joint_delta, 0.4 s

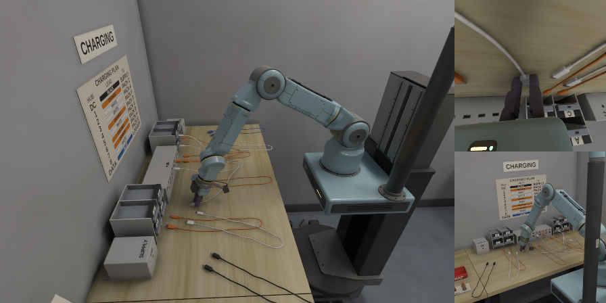R joints -7 54 9 95 -22 12 5, 664 151 15, 35 14 -93, -37 93 0, 14. Torso joints 528. Base. Camera 555 872 707, -1 -84 -54, -100 3 -2

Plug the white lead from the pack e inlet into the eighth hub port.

R511447512537500519491486 B500500500
